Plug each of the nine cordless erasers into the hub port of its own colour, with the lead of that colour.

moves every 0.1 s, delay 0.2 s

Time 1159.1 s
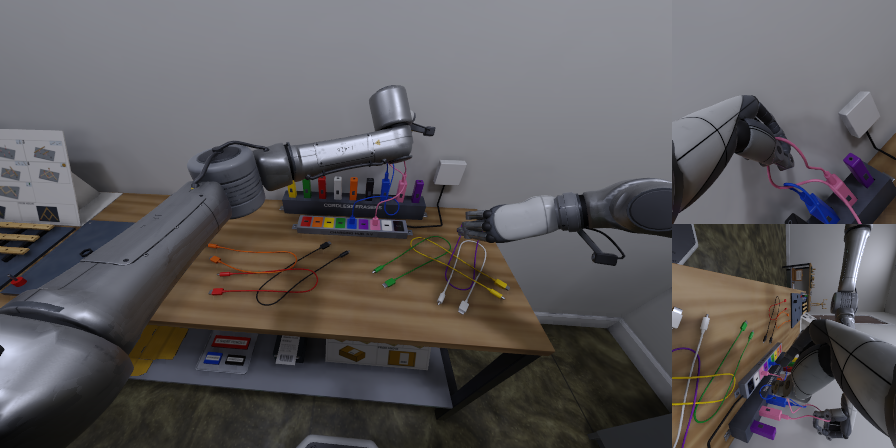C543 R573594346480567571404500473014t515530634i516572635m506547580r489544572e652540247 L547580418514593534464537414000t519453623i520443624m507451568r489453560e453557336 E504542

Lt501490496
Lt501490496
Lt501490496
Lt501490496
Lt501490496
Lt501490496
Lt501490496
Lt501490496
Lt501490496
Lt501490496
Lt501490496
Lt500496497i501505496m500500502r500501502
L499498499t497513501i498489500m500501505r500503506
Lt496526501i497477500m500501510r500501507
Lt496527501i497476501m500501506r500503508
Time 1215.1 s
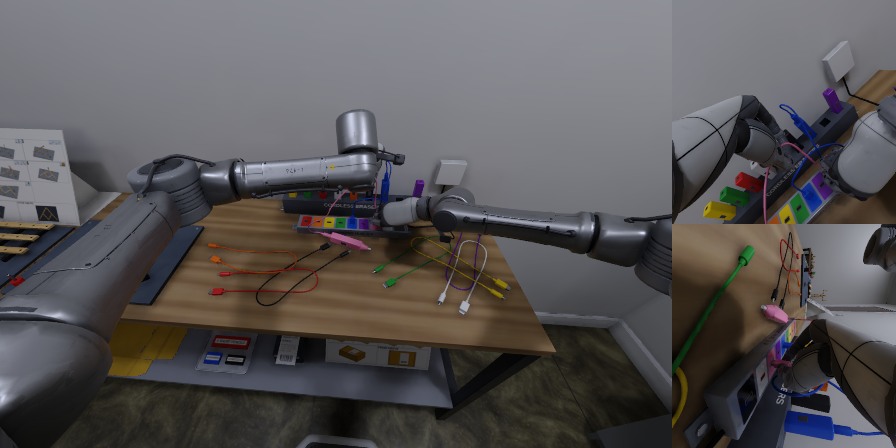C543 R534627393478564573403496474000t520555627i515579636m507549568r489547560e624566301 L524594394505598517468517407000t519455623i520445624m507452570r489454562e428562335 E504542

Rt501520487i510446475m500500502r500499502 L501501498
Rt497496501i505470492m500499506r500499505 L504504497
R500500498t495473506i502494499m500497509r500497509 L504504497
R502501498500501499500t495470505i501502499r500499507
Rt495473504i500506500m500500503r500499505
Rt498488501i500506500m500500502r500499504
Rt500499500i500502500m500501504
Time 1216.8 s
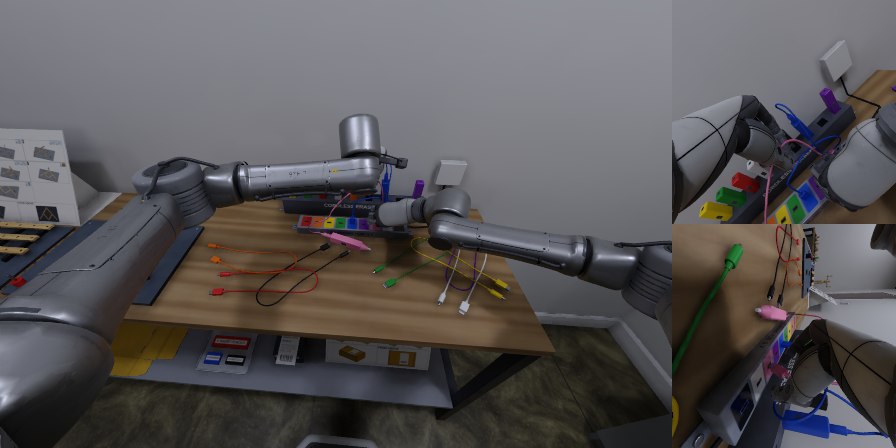C543 R532625391492564577400499491024t514522634i516579635m507547580r489543572e623583296 L526595393505598517468517407000t519455623i519444625m507452570r489454562e429563335 E504542

R492493497502512499500 Lt501493497
R494494497502509500500 Lt501493497
hold
hold
hold
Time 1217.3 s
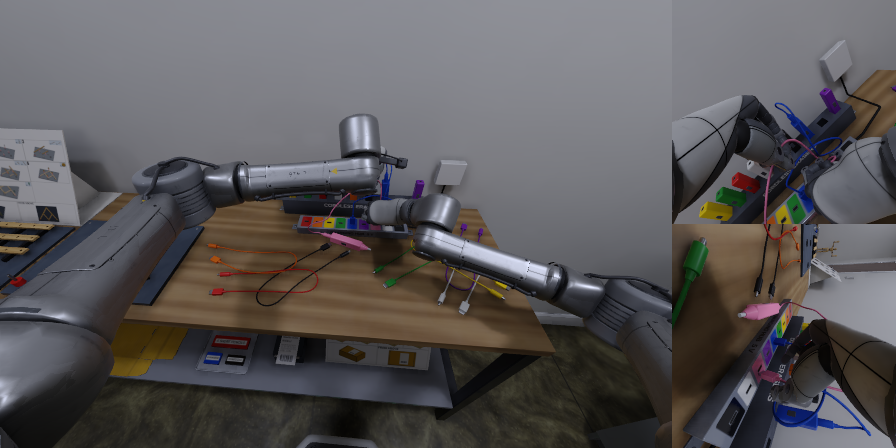C543 R530623390505562578400499507024t514522634i516579635m507547580r489543572e618595294 L526595393505598517468517407000t519455623i519444625m507452570r489454562e430563335 E504542

hold
hold
hold
R498499500
hold
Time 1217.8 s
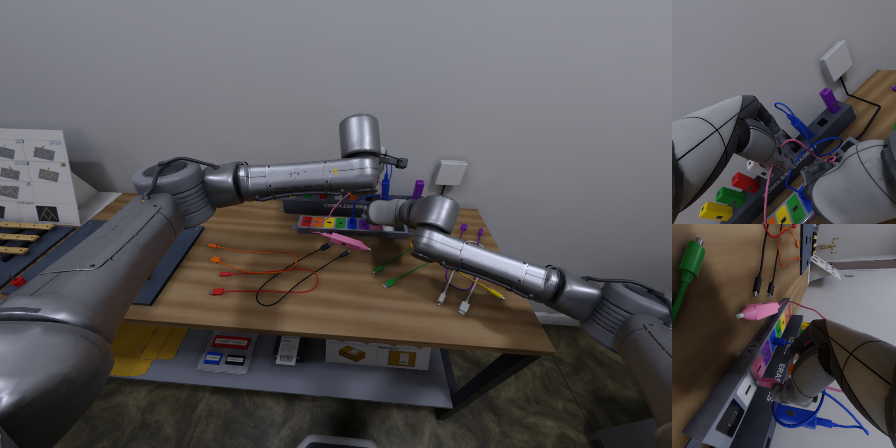C543 R530623390505562579400499507024t514522634i516579635m507547580r489543572e618596294 L526595393505598517468517407000t519455623i519444625m507452570r489454562e430563335 E504542

hold
hold
R499496495t500501500i500499500
R498494491t501504500i500496500
R498493489i500496500 L499496498
R498494489t501504500i500496500 L498492498
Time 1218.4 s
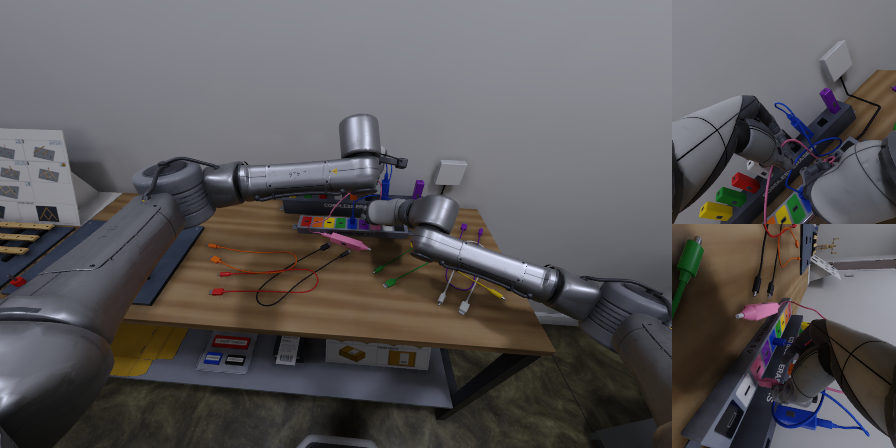C543 R530622390505562579400499507023t514523634i516578635m507547580r489543572e619595293 L526595393505598517468517407000t519455623i519444625m507452570r489454562e430563335 E504542

R497494489t501504500i500496500 L498490498
R497494489t500501500i500499500 L498490498
R497494490t501512497i502487497m500500498r500500498 L499490498
R497494490t500500501i500499500m499500500r500500499 L499490498
R497494489t500504499i500496499 L498490498
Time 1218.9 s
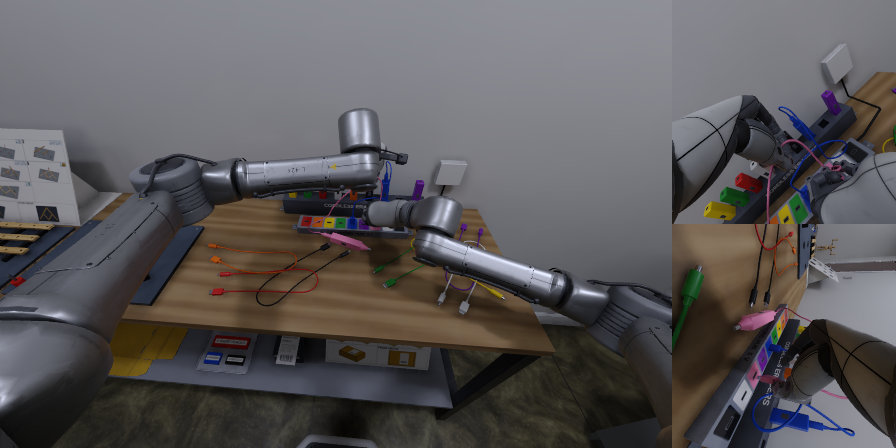C543 R529619384505562579400499507012t515530633i517570635m507547580r489543571e620596292 L525592393505598517468517407000t519455623i519444625m507452570r489454562e429561335 E504542

R498494490t501518494i502483494m500500498r500500498 L498491498
R498496493t500498501i499503501m500501500r500500501
Rm500500501 L499497499
Rt498488503
hold
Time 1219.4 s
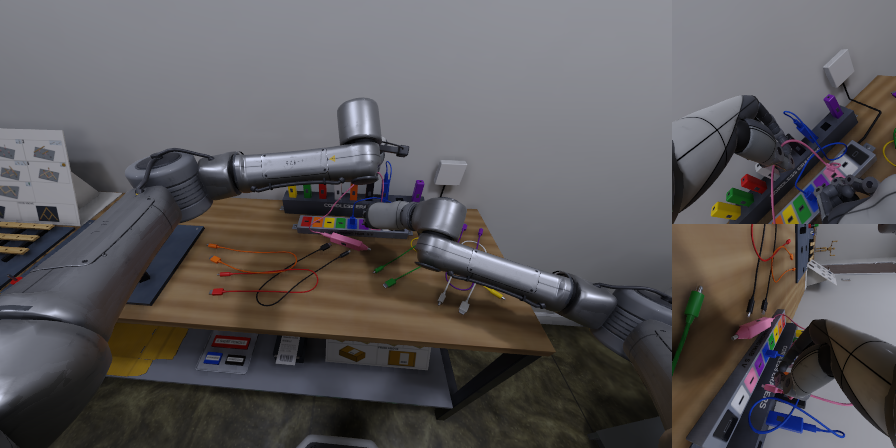C543 R528617381505562579400499507002t517537633i517564634m507547579r489543571e621596291 L525589393505598517468517407000t519455623i519444625m507452570r489454562e429560335 E504542

hold
hold
hold
hold
hold
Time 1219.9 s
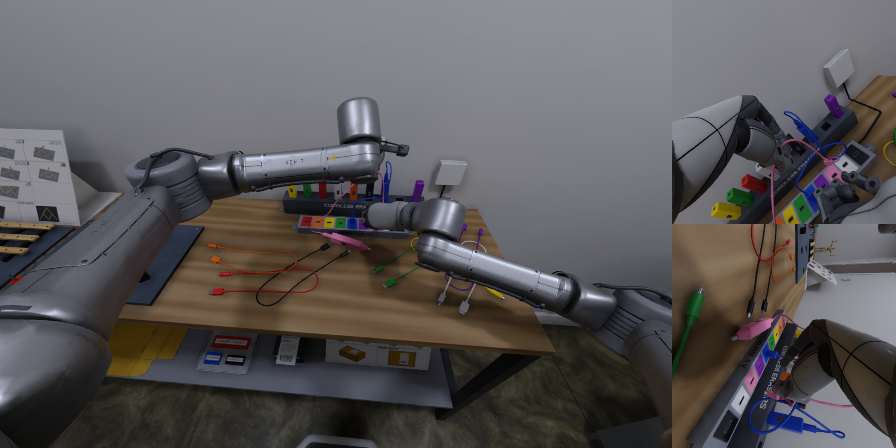C543 R528617381505562579400499507013t515530634i516571635m507547581r489543572e621596291 L525588393505598517468517407000t519455623i519444625m507452570r489454562e429560335 E504542

hold
hold
hold
hold
hold
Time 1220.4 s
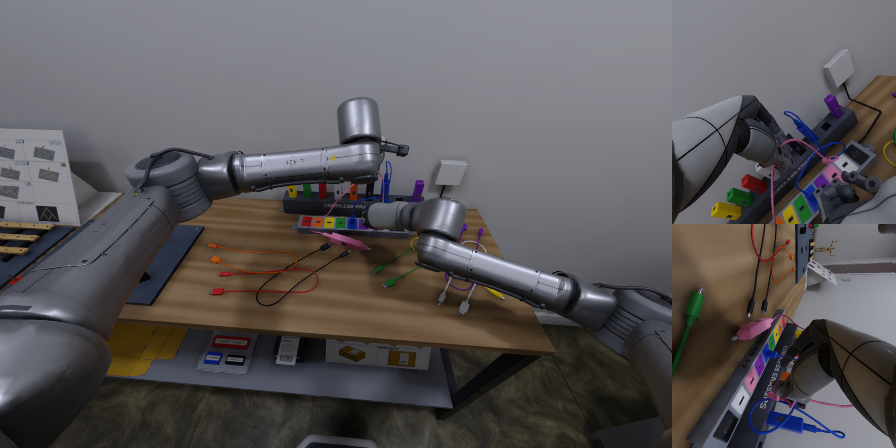C543 R528617381505562579400499507013t515530634i516571635m507547581r489543572e621596291 L525588393505598517468517407000t519455623i519444625m507452570r489454562e429560335 E504542

hold
hold
hold
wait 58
Re503489505
Re507476509
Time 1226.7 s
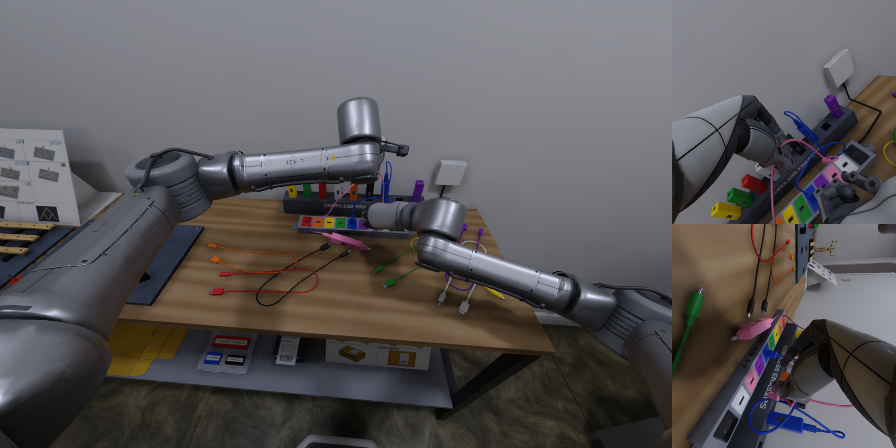C543 R528617381505562579400499507013t515530634i516571635m507547581r489543572e621596291 L525589393505598517468517407000t519455623i519444625m507452570r489454562e429560335 E504542

Re508468511
Re507466511
R499499499500500500500e504473509
R500499499e502485505
hold
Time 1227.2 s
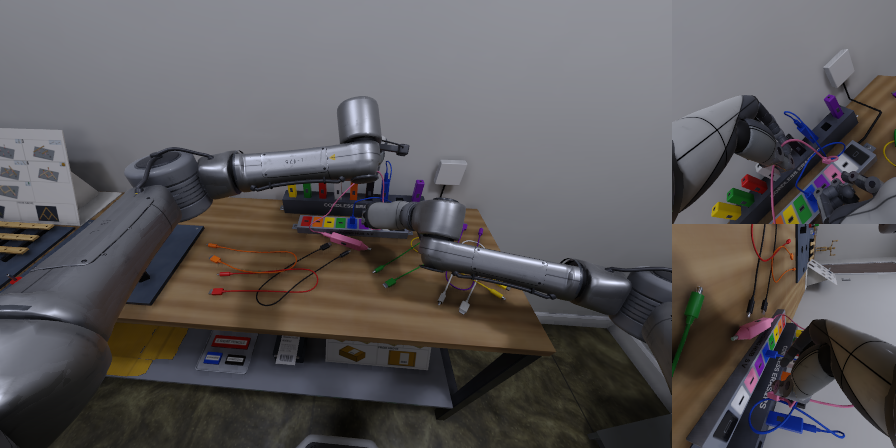C543 R528617381506561579400500507013t515530634i516571635m507547581r489543572e625582295 L525588393505598517468517407000t519455623i519444625m507452570r489454562e429559335 E504542

hold
hold
hold
R498496501502504500500t500501500i500499500
R498493504504509501500
R497493506505514502500
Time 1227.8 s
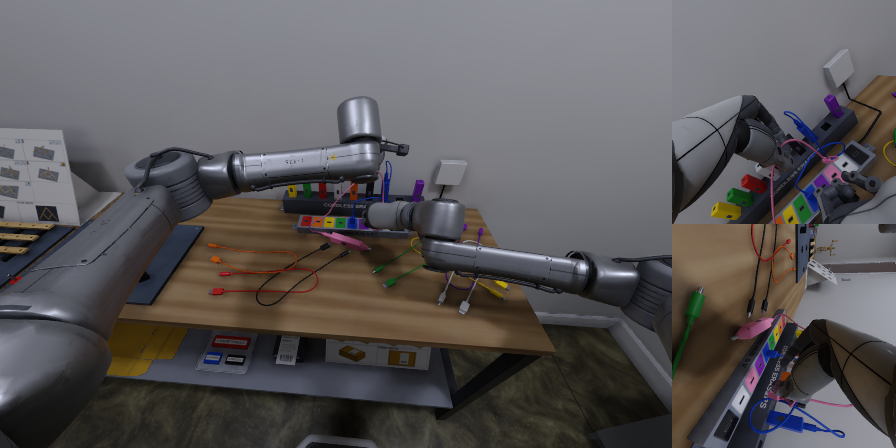C543 R528617381506561579400499508013t515530634i516571635m507547581r489543572e624582295 L525588393505598517468517407000t519455623i519444625m507452570r489454562e429560335 E504542

R498494506506517503500
R498495506507519503500
R499496507508520503500
R499497508508520503500
R500499508507519503500
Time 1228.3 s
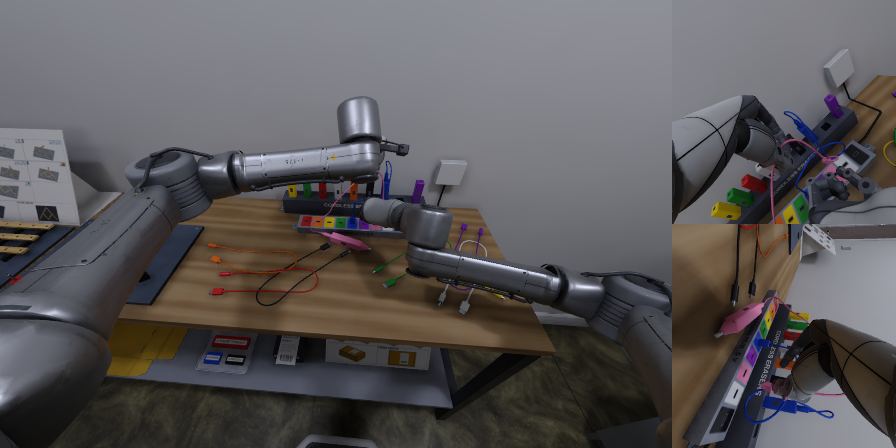C543 R529614384524555580406493534012t515531634i517570635m507547580r489543572e615597296 L525588393505598517468517407000t519455623i519444625m507452570r489454562e429560335 E504542

R501500508507519503500
R502501508507519502500
R503502507506516502500
R502503506505511501500e483510503
R502502504504508501500e489505503
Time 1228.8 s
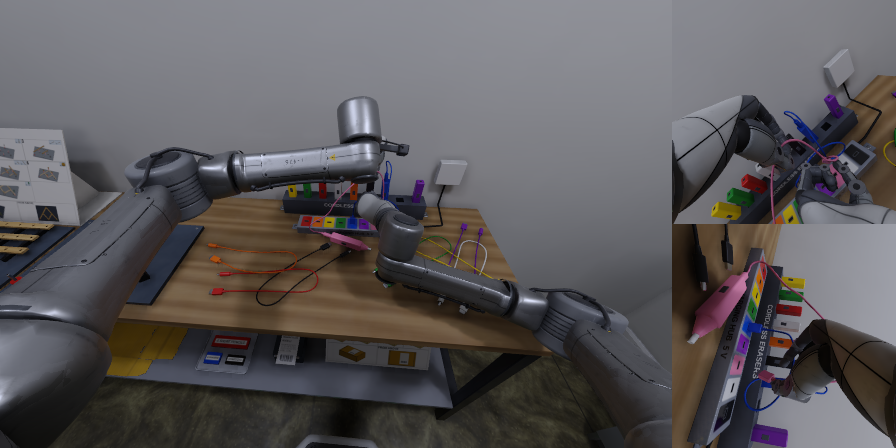C543 R531613389547548574423483561012t515531634i517570635m507547580r489543572e601609297 L525588393505598517468517407000t519455623i519444625m507452570r489454562e429560335 E504542

R502501503503506500500e491503502
R501501502502504500500
R501501501501502500500
hold
R500499500500501500500
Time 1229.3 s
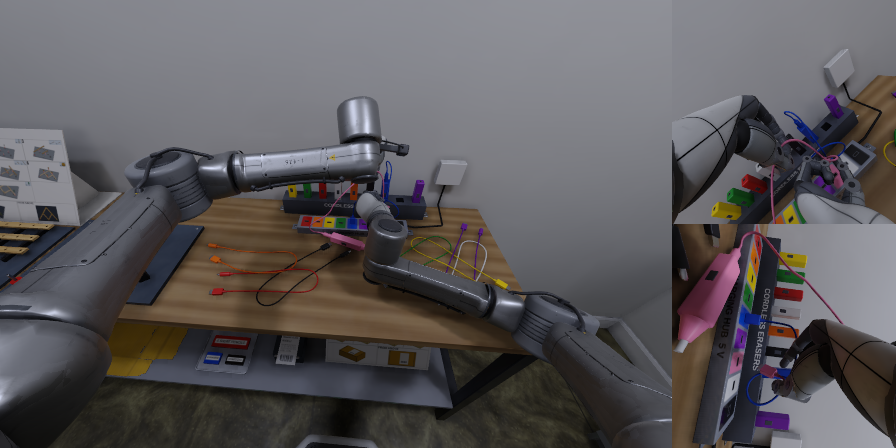C543 R532615391555545570430478568012t515531634i517570635m507547580r489543572e597612297 L525588393505598517468517407000t519455623i519444625m507452570r489454562e429560335 E504542

hold
hold
hold
hold
hold
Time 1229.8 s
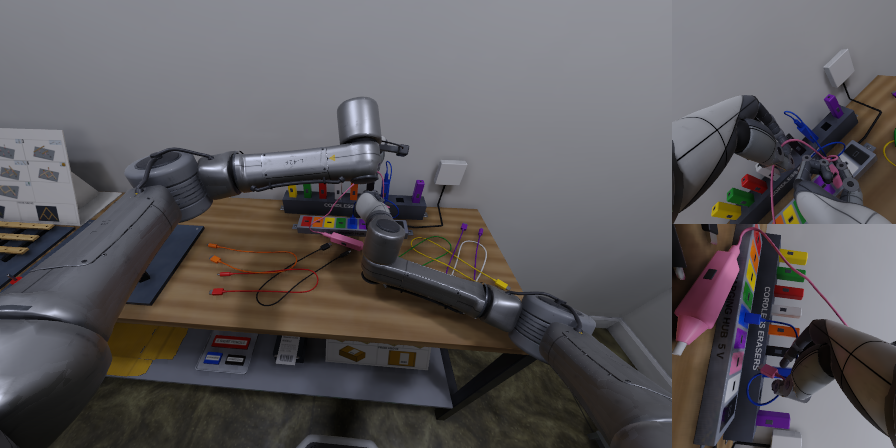C543 R532615391556545570431478569012t515531634i517570635m507547580r489543572e596612298 L525588393505598517468517407000t519455623i519444625m507452570r489454562e429560335 E504542

hold
hold
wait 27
R502499501
R504499503
hold
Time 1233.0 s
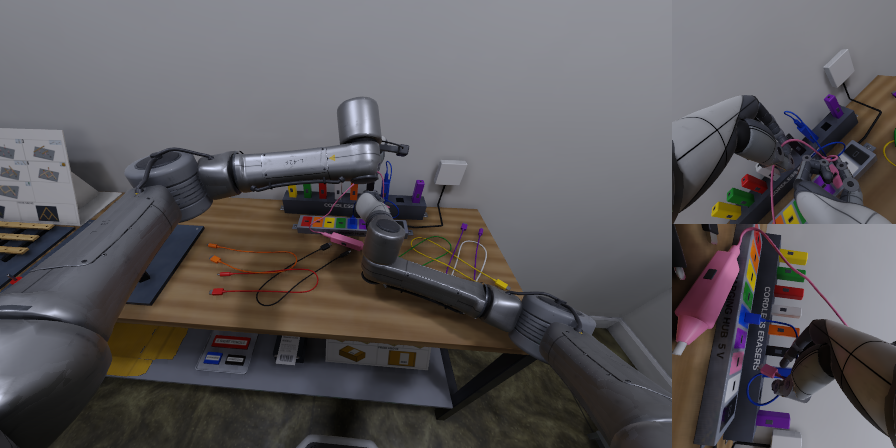C543 R532615391556545570431478569012t515531634i517570635m507547580r489543572e596612298 L525588393505598517468517407000t519455623i519444625m507452570r489454562e429560335 E504542

R501499500
hold
hold
hold
hold
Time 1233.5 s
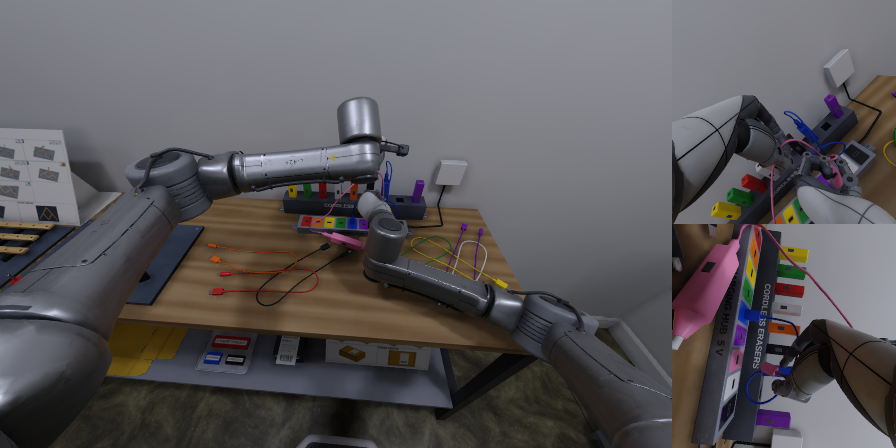C543 R533615392556545570431478569012t515531634i517570635m507547580r489543572e597611298 L525588393505598517468517407000t519455623i519444625m507452570r489454562e429560335 E504542

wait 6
R500499499
hold
R500500500
hold
hold
hold
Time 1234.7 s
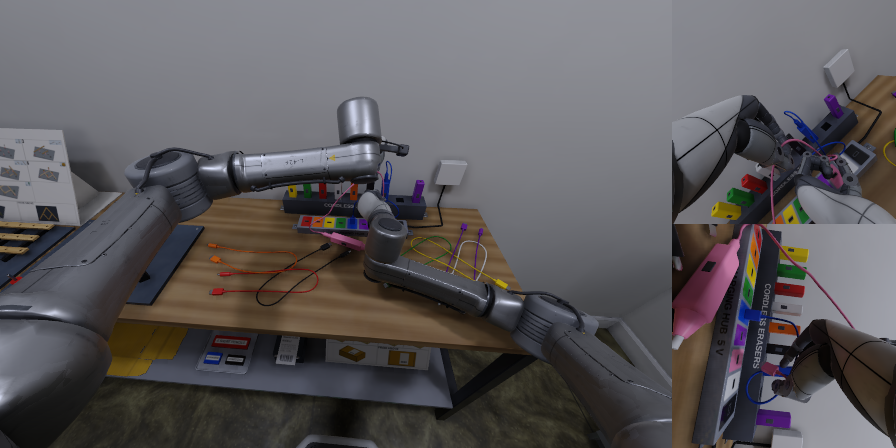C543 R533615393556545570431478569012t515531634i517570635m507547580r489543572e597611298 L525588393505598517468517407000t519455623i519444625m507452570r489454562e429560335 E504542

hold
hold
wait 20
R500499499503501498500
R499500499505501496500
R498501499506501494500
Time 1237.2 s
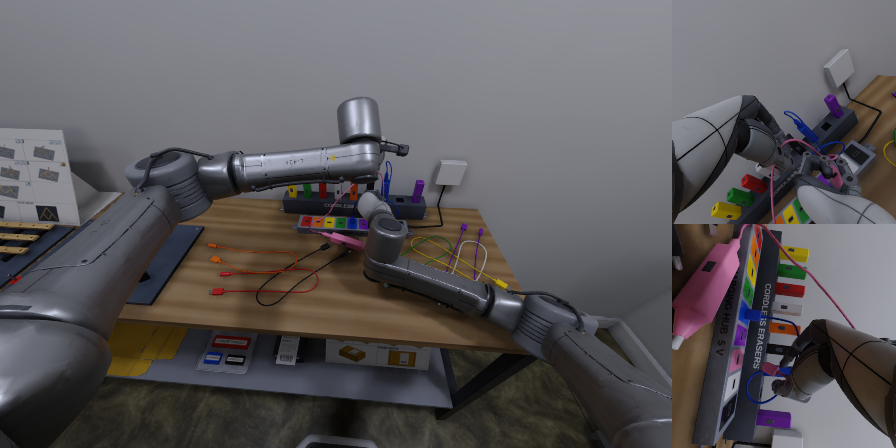C543 R534615393556544570431478569012t515531634i517570635m507547580r489543572e597612297 L525588393505598517468517407000t519455623i519444625m507452570r489454562e429560335 E504542

R499500500506502494500
hold
R499499499
hold
hold
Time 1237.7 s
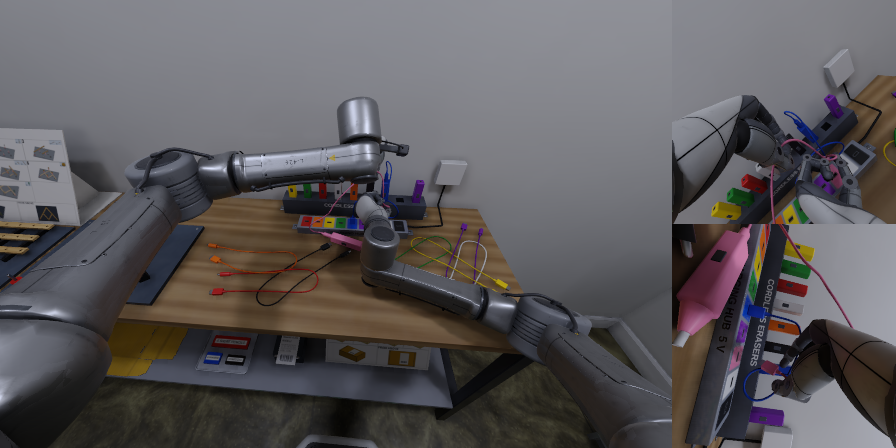C543 R533615393561535572431478569012t515531634i517570635m507547580r489543572e595613297 L525588393505598517468517407000t519455623i519444625m507452570r489454562e429560335 E504542

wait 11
Rt500502500i500498500
Rt501504500i500495500
Rt501504500i500495500
Rt500504500i500495500
Rt501504500i501495500
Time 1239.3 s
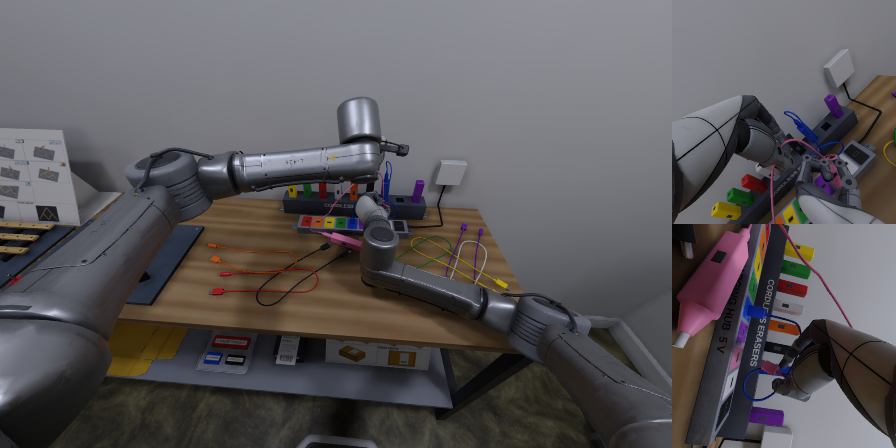C543 R533615393561535572431478569006t516534634i517566636m507547580r489543572e595613297 L525588393505598517468517407000t519455623i519444625m507452570r489454562e429560335 E504542

Rt501504500i501495500
Rt501504500i501494500
Rt500504500i500494500
Rt500504500i500494499
Rt501504500i500498499
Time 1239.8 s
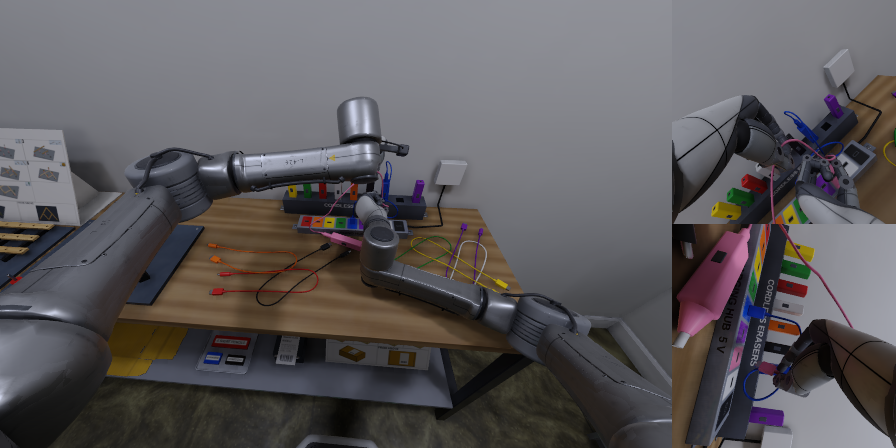C543 R533615393561535572431478569000t517539634i518559636m507547580r489543572e595613297 L525588393505598517468517407000t519455623i519444625m507452570r489454562e429560335 E504542

Rt500505499i501493498m500500499r500500499
Rt501510497i502487496m500500497r500500497
Rt501516494i503481493m500500496
Rt502517494i504481493r500500497
Rt502517494m500500497r500500497
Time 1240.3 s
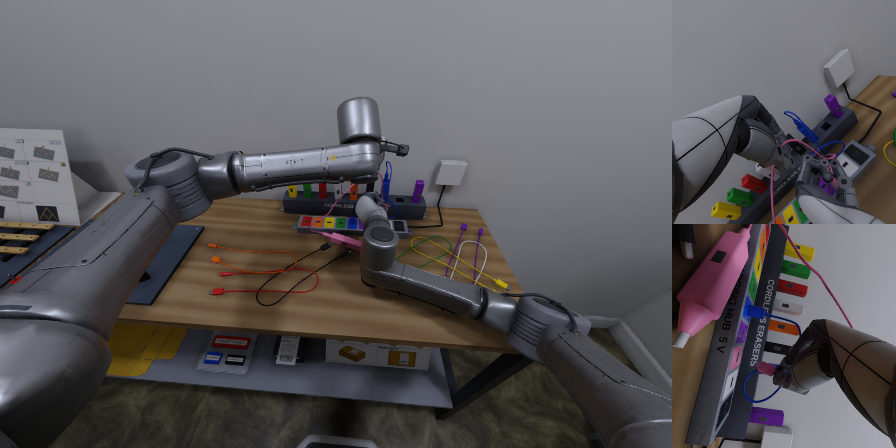C543 R533615393561535572431478569000t517540635i518556636m507547578r489543569e595613297 L525588393505598517468517407000t519455623i519444625m507452570r489454562e429560335 E504542

Rt501514496i502486495m500500497r500500497
Rt501511497i502490497m500500497r500500497
Rt501511497m500500497r500501497
Rt501511497m500500497r500501497
Rt501512497m500500497
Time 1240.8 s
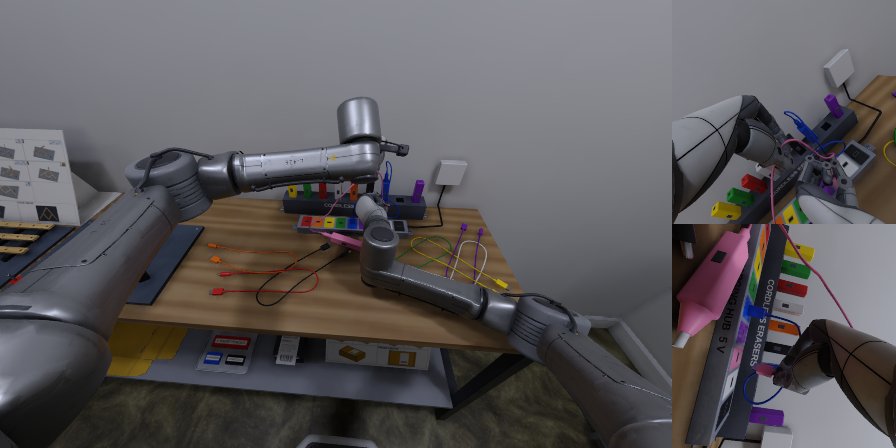C543 R533615393561535572431478569000t517540635i518555635m507547572r489544564e595613297 L525588393505598517468517407000t519455623i519444625m507452570r489454562e429560335 E504542

Rm500501497r500501498
hold
hold
hold
hold
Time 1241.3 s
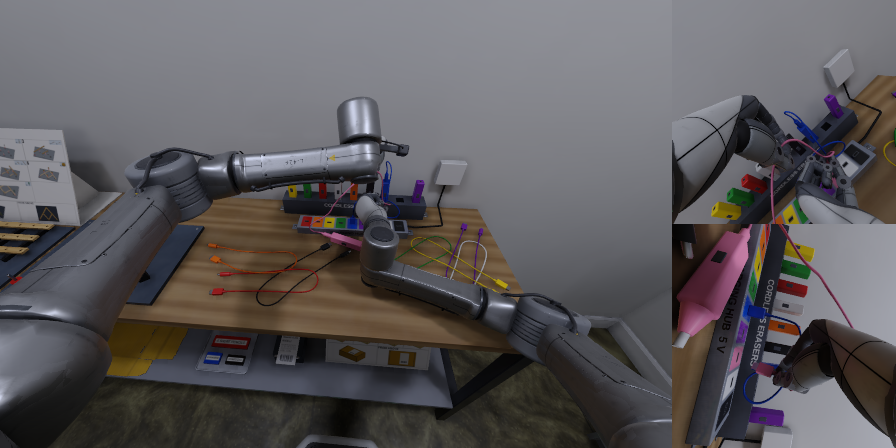C543 R533615393561535572431478569000t517540635i519555635m507548569r489545561e595613297 L525588393505598517468517407000t519455623i519444625m507452570r489454562e429560335 E504542

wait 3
R499499498499497499500 L499500499
R497499498499494498500 L498501499
R497499498498490498500 L497502498
R497499498496488498500 L497502498
R498499498495485498500t502513496i502488496r500501500 L497502499
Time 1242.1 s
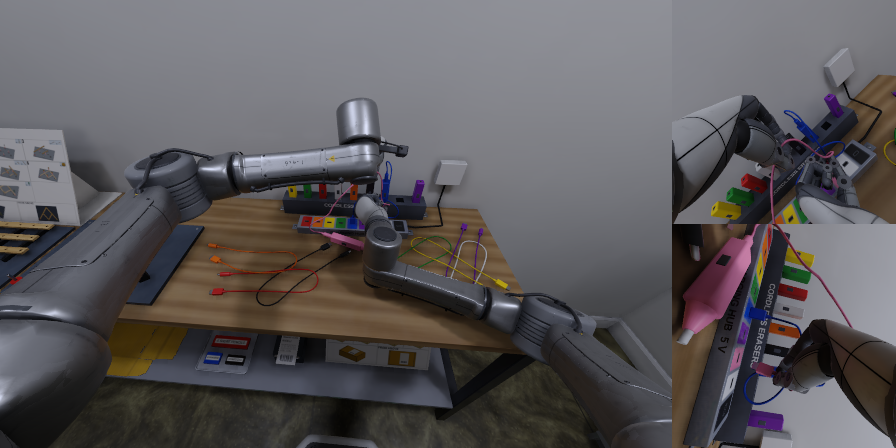C543 R532616393556535575426480564000t517540635i519555635m507548569r489545561e598611297 L524589393505598517467517407000t519455623i519444625m507452570r489454562e429560335 E504542

R498500498495482497500t501512496i501489496 L497502499
R499501498494481497500t501513496i501488496e528476499 L497502499
R499501498494481497500t502515496i502486495m500501499r500500499 L497502499
R499501499494481497500t502517495i503485494 L497502499
R500502499494481498500t502519494i503483493 L496502499
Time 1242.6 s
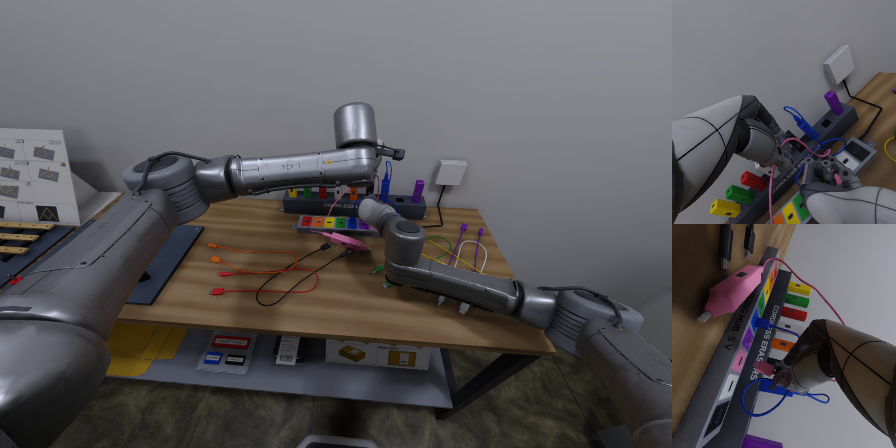C543 R530616392531540586408491538000t517540635i518555635m507549568r489546561e611601296 L523591393505598517468517407000t519455623i519444625m507452570r489454562e427561335 E504542

R500502499495483498500t502520493i502481492 L496502498
R501502499496486498500t503521492i502479491 L497502498
R500502499496489498500t502518493i501482492r500501500 L497502498
R501502499497491499500t502520493i502481492 L497502499
R500501499498493499500t502515495i502487494 L497502499
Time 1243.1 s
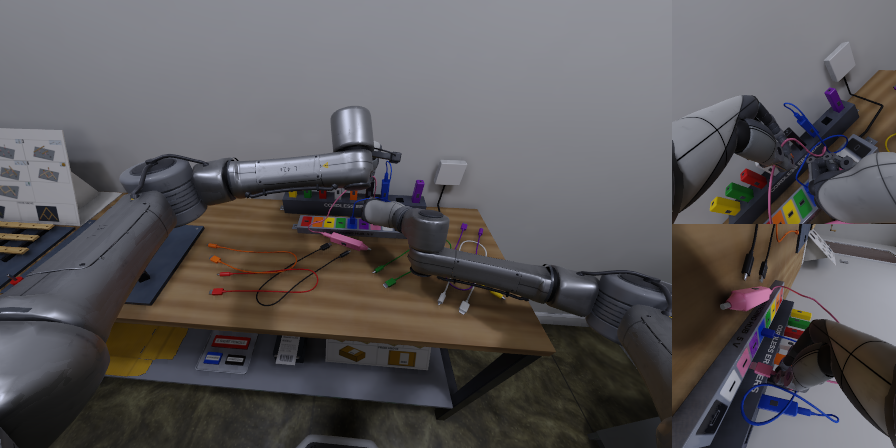C543 R529618392511546588401496514000t517542635i520554635m507549568r489547560e620590296 L521592392505598517468517407000t519455623i519444625m507452570r489454562e426562334 E504542

R500501499498495500500t501511497i500490496 L497502499
Rt501511497
Rt501510497r500499500
Rt501510497
Rt501510497m500500501
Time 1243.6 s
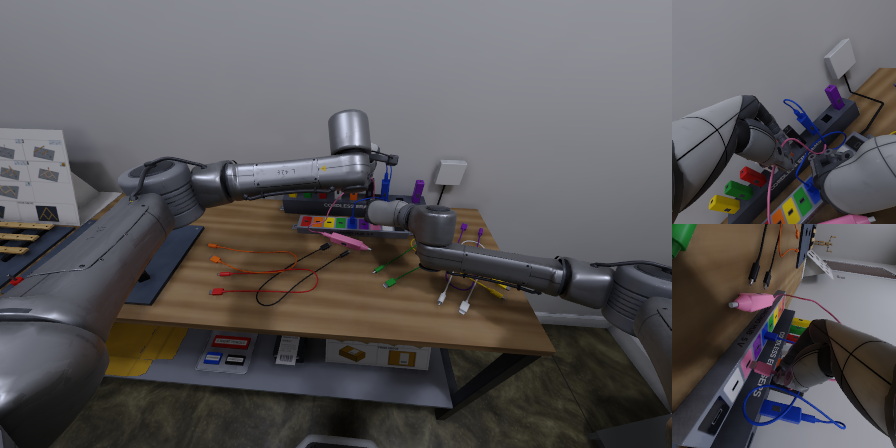C543 R530619392506548588400497508000t517543635i519554635m507549568r489547560e622586296 L521593392505598517468517407000t519455623i519444625m507452570r489454562e425563334 E504542

Rt501510497
Rt501510497r500500501
R499499501t501510497
R498500505t501510497
R497501506t501510497
R498501503500500499500t501510497
R499501500t501510497
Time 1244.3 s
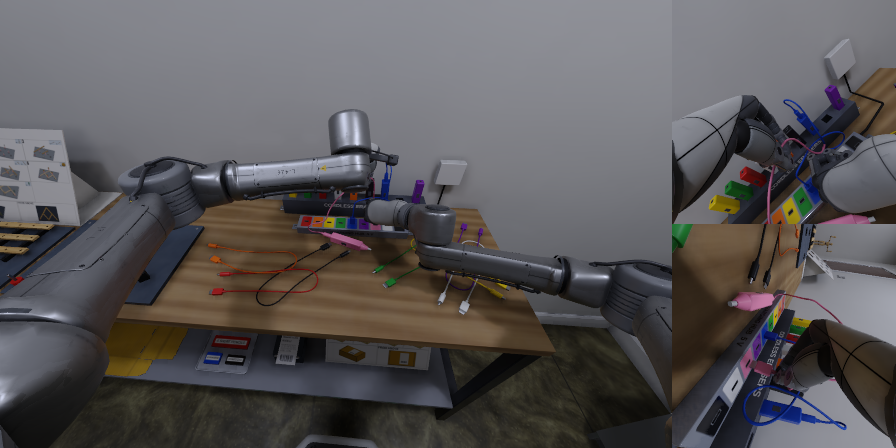C543 R529619394506548588400497508000t517542635i519554635m507549569r489546561e620586297 L521593392505598517468517407000t519455623i519444625m507452570r489454562e425563334 E504542

hold
hold
hold
hold
hold
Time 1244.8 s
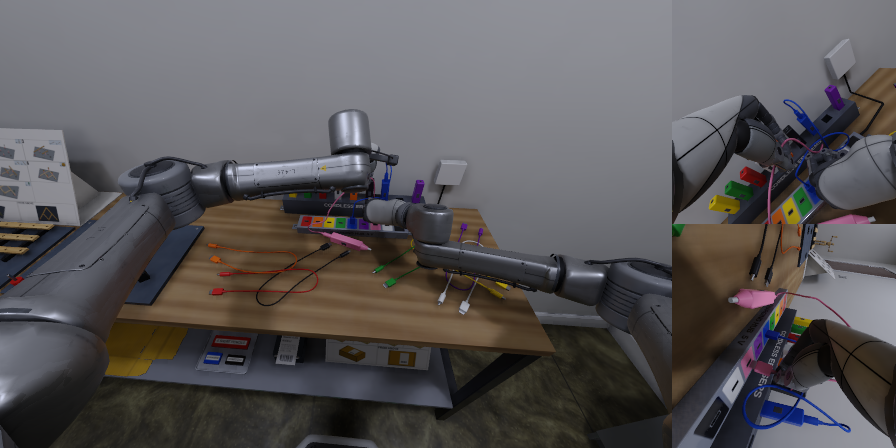C543 R529620395506548587400497508000t517542635i519554635m507549569r489546561e620586297 L521593392505598517468517407000t519455623i519444625m507452570r489454562e425563334 E504542

hold
hold
hold
R500499499500500501500 L499500499
R500500499 L499501499
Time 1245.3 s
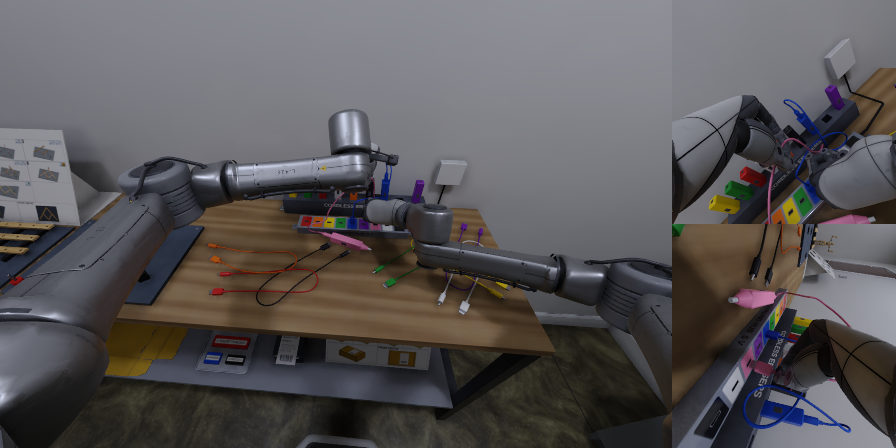C543 R529620394506548587400497508000t517542635i519554635m507549569r489546561e620586297 L521593392505598517468517407000t519455623i519444625m507452570r489454562e425563334 E504542

R500501499 L499502499
R500502499
L499502499
R499501499 L500502499
Rt501510497
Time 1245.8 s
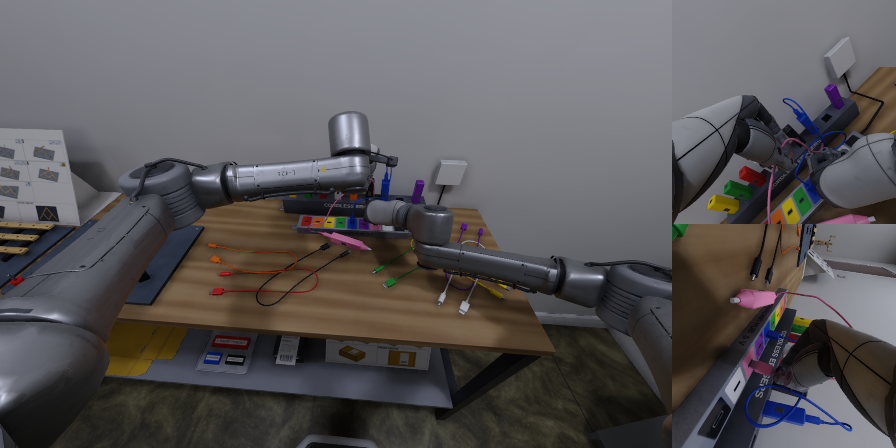C543 R529621394506548587400496508000t517542635i519554635m507549569r489546561e620587297 L521594393505598517468517407000t519455623i519444625m507452570r489454562e425564334 E504542

Rt501510497 L499500499
Rt502512496i502488495m500500499r500500499
Rt501514495i502486494
Rt502516494i503484493
R499500498t502518493i503482492
